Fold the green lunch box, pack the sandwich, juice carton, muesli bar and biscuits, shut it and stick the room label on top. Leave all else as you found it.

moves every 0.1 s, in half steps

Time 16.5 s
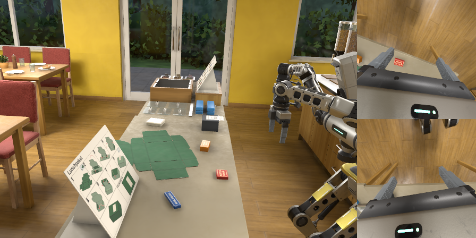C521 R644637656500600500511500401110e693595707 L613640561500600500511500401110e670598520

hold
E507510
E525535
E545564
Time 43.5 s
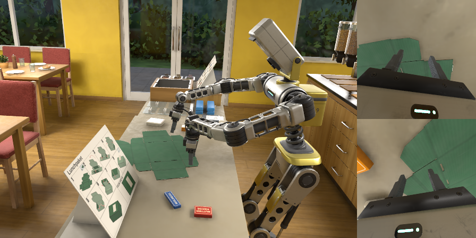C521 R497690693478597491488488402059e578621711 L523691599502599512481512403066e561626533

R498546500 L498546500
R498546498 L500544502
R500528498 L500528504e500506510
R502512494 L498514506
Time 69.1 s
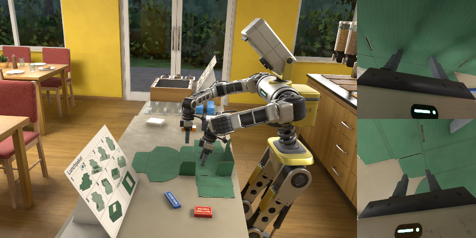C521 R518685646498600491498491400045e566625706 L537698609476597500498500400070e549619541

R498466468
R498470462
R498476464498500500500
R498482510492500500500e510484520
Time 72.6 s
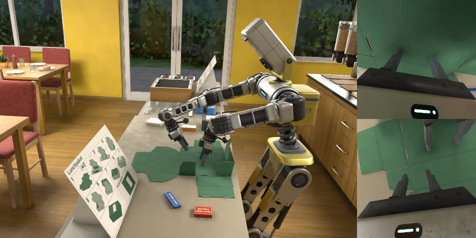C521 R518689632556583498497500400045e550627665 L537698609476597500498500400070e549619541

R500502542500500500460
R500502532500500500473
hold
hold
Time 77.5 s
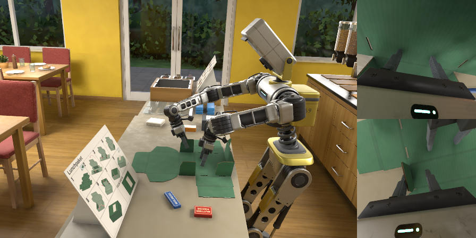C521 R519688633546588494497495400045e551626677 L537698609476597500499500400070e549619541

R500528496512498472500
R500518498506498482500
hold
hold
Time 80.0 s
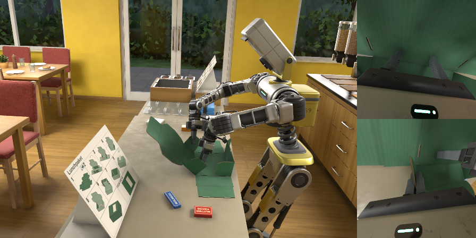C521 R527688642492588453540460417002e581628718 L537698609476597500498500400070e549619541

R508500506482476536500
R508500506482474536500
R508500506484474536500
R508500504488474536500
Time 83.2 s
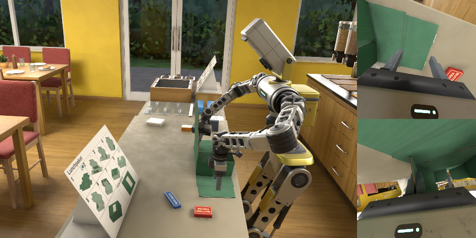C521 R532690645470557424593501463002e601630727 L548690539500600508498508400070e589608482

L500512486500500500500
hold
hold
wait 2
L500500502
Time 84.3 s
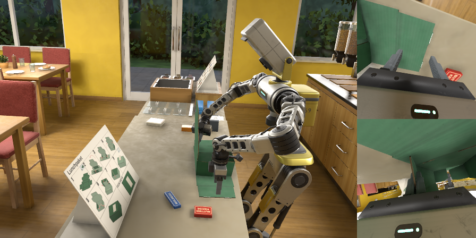C521 R532690645470557424593501463002e601630727 L548691537500600508498508400070e590608481

L502520502e492502504
L502538504e486504506
L502538504
L500526506
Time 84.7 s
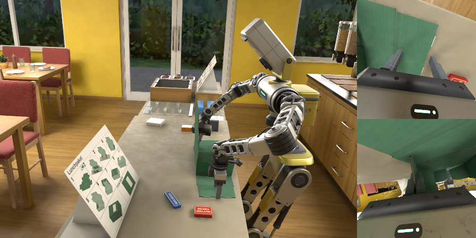C521 R532690645470557424593501463002e601630727 L549698538500600508498508400070e588609483

L500514514
L500504522
L500504522
L502502512
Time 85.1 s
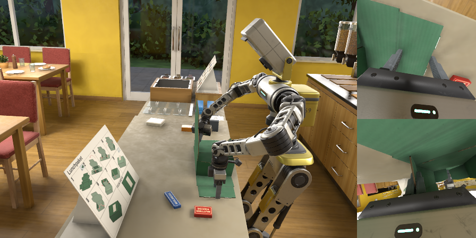C521 R532690645470557424593501463002e601630727 L549698540500600506499506400071e585610484

L502492510
L502480510
L498468512
L498462514
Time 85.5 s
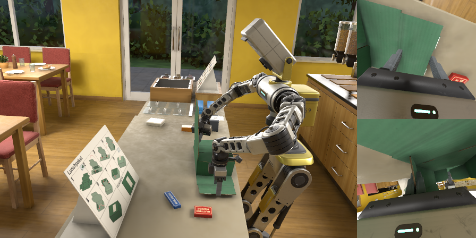C521 R531690646469557424593501463002e601630727 L549694541500600507499507400071e586609484

L498458522
L498458528
L500460534
L500464538
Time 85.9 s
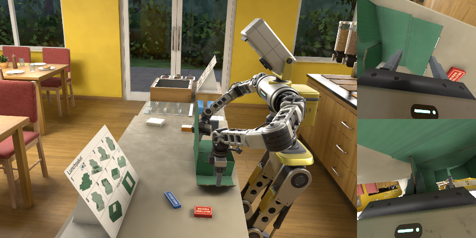C521 R531690646469557424593501463002e601629727 L549685546500600507499507400071e585607484

L500470544
L500472544
L500468524
L500468492
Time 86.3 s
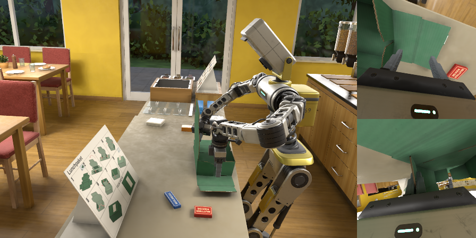C521 R531690645469557424593501463002e601630727 L549678551500600507498507400070e581605486

L498486446500500500500
L497510412494500500500e558492468
L499522398492500500500e562496473
L499524400490500500500e560500475
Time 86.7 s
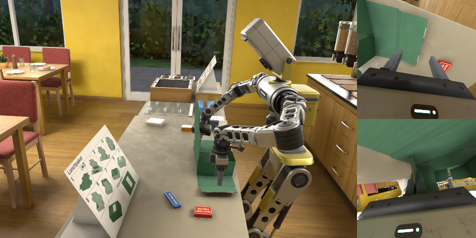C521 R531690645469557424593501463002e601630727 L549680533500600503499503400070e593604480

L499536406492500500500e548504482
L499544418
L498528450498500500500
L500510484
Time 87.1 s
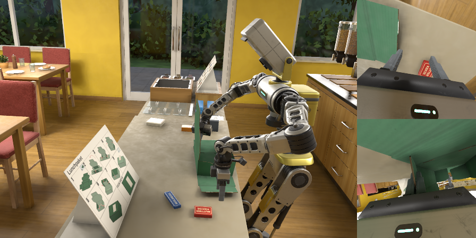C521 R532690645470557424593501463002e601630727 L548687518500600501498501400070e601605477

hold
hold
L510540506498498500500
L518572512500496500500
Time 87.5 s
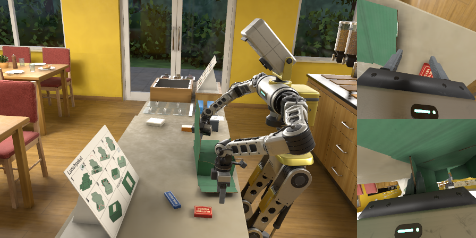C521 R532690645470557424593501463002e601630727 L550693519500600500499500400070e600606477

L514530528500496500500
L504466548
L497438562
L499438570
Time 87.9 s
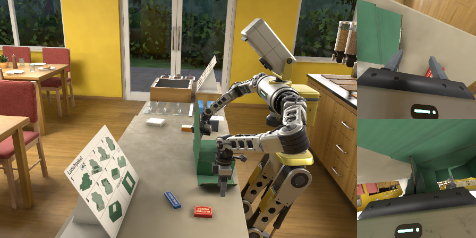C521 R531690646468557424593501462002e602629727 L551686529500600499501499400069e597606479

L499452562
R504506490500496498500 L500468550
L500472542e468490514
L500472536e474486510
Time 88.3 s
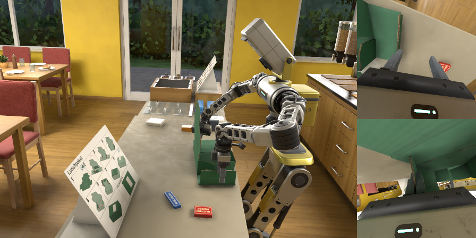C521 R531690645469557424593501463002e601630727 L551678539500600500501500400070e590604481

L500484522506500500500
L498494512514500500500
L500484528522500500500
L500470550528500500500
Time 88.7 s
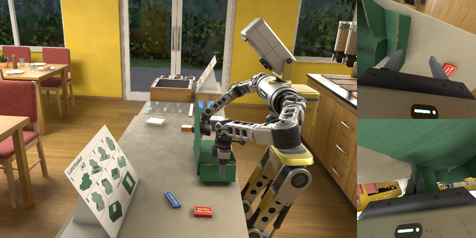C521 R531690645469557424593501463002e601630727 L551674545500599512501512401070e591603481

L499472562534500500500
L497482566536500500500
L497496570538500500500
L497508574538500500500
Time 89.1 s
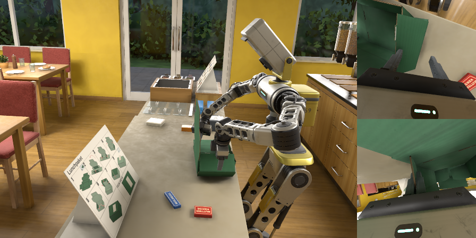C521 R531690645469557424593501463002e601630727 L551671560500592538501538408070e591605481

L499522574536500500500e484518508
L499532574534500500500e476524514
L499526564516500500500e460518524
L502514552494500500500
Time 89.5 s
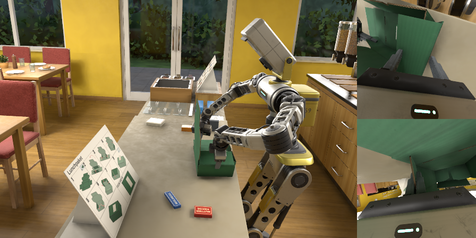C521 R531690645469557424593501463002e601630727 L551677575500585553501553415070e585609484

L502508542480498504500
L502510534470496508500
L500512524464496512500
L498514512464494514500
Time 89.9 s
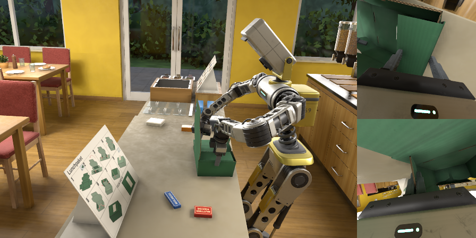C521 R531690645470557424593501463002e601630727 L551678581494593536500536407070e571608494

L498510504476496510500
hold
hold
L500510500484498508500
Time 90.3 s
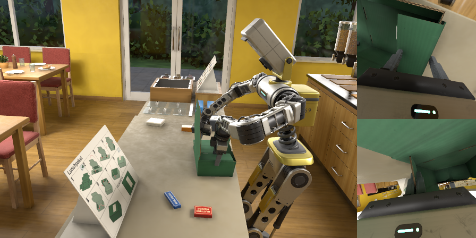C521 R531690645469557424593501463002e601630727 L551680581488596524501524403070e566608498

L500520500468496518500
L500528498466498522500
L500534492470498522500
L500542474482498522500e486516528
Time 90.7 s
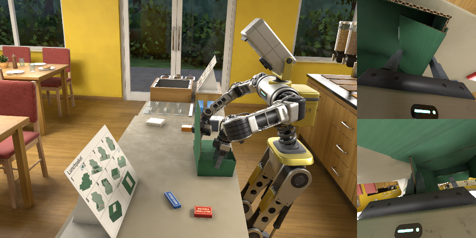C521 R531690645470557424593501464002e601630727 L551685581474597503501503400070e558611511

L500542462494500518500e510518490
L500528470498500510500
L502516482
L502514488
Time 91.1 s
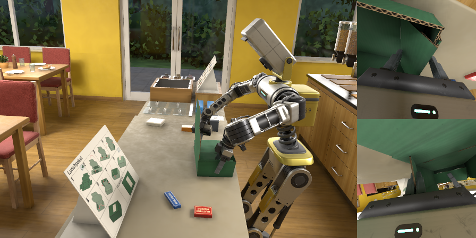C521 R532690645470557424593501464002e601630727 L550689577465593502500502400071e559613509

hold
hold
hold
hold
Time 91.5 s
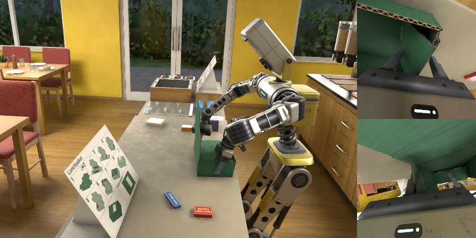C521 R532690645470557424593501464002e601630727 L551690576465594501501502400071e559614508

L502508494496500498460
L502506494496500498460
L502506492496500498460
L504506490496500496469
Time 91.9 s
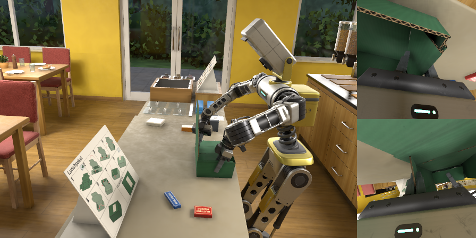C521 R533690643472557423594500466002e601630726 L550690576464593502500503400034e559614508

hold
hold
hold
hold
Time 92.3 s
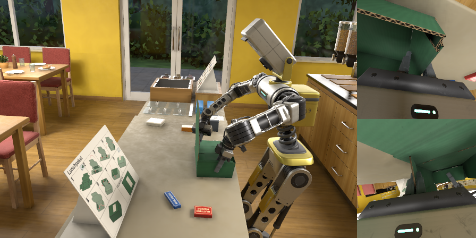C521 R532690644472557423594500465002e601630726 L551690576465594502500502400027e560614508

L500504496
L500502496
hold
L500500498
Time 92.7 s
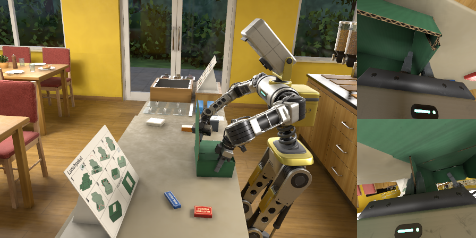C521 R532690644471557423593500464002e601630727 L551690575465594501500501400015e560614508

hold
hold
L498498502
hold
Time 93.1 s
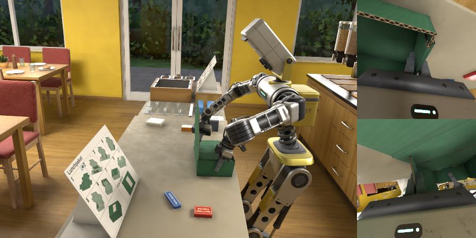C521 R532690645470557423593500464002e601630727 L551690575466594500500500400011e559613508

L500500502498500500497
L500500500500500500497
hold
hold
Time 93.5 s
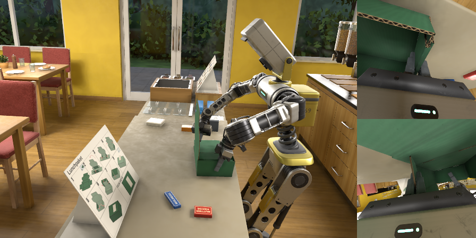C521 R532690645470557423593500464002e601630727 L551690575466594500500500400010e559613508

hold
hold
L500518502
L500536502
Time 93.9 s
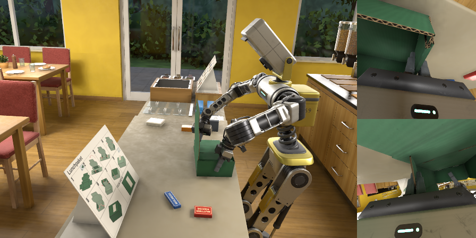C521 R532690645470557424593501463002e601630727 L551691575465594500500500400010e559614508

L500544500
L500548500
L500544500
L502536500
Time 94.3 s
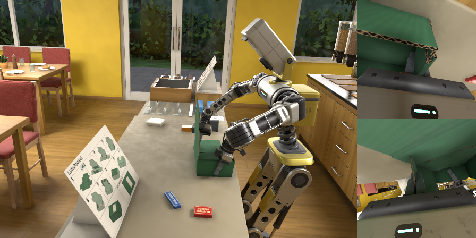C521 R532690645469557424593501463002e601630727 L550695575465593500500500400009e560617509

L502538500
L502540500
L502540500
L500540500
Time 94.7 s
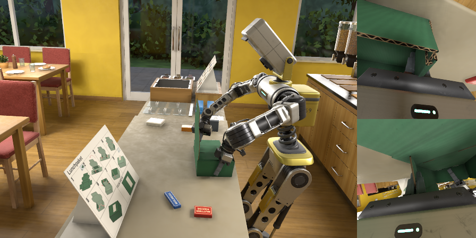C521 R532690645469557424593501463002e601630727 L551696575466594500500500400009e560617509

L500540500
Le498514512
hold
hold
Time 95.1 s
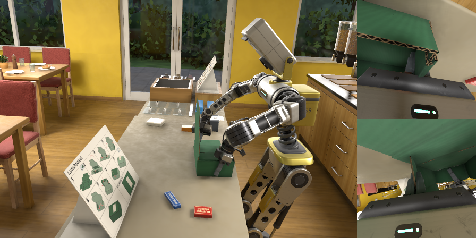C521 R532690645469557424593501463002e601630727 L551696575466594500501500400009e559616510

L500538500500500502504
hold
hold
hold
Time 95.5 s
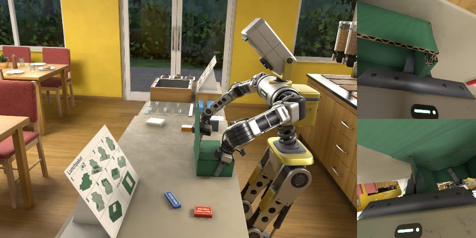C521 R532690645469557424593501463002e601630727 L551697576468595501500501400013e559616509

hold
L496528496496498506519
L496522496
L494524494492498508500
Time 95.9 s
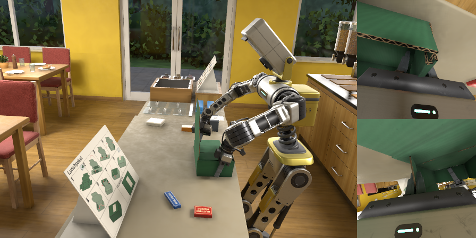C521 R532690645469557424593501463002e601630727 L551696576469595501500501400032e559616509

L494526492486498508500
L496528492480498508500
L496530492480498506500
L496530496486498506500
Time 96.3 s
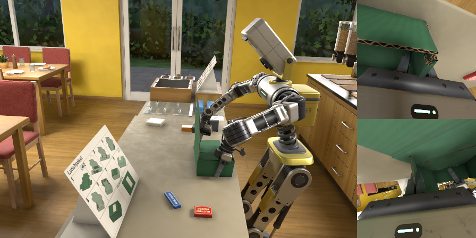C521 R532690645469557424593501463002e601630727 L551696574469595492499491400032e557616513

L496528500
L496516502500496506500
L496504506508496506500
L496494506510496508500
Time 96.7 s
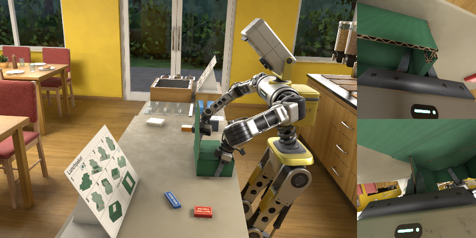C521 R532690645470557424593501463002e601630727 L551696575468595496499495400032e558616511

L496488504510498506500
L498492502506498504500
L498496500
hold
hold
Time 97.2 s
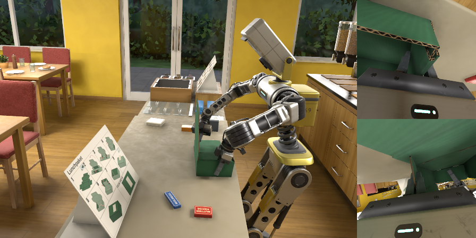C521 R532690645470557424593500464002e601630727 L551694576466594500501500400032e560616509

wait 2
L502504498
hold
L500504498
hold
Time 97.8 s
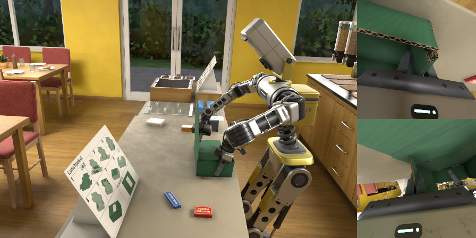C521 R532690645470557424593501464002e601630727 L551694575466594500501500400032e560616509

hold
hold
L500488498
L500478498500502500500
L500484498
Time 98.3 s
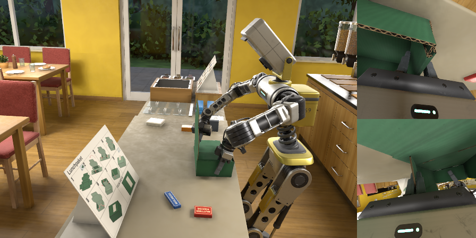C521 R532690645470557423593500464002e601630727 L551692575466594500500500400032e560615508

L500494498
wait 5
L498500500
hold
hold
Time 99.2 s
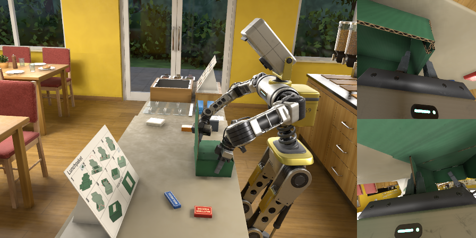C521 R532690645470557423593500464002e601630727 L551691575466594500500500400032e560614508

hold
L500500500498500500476
hold
hold
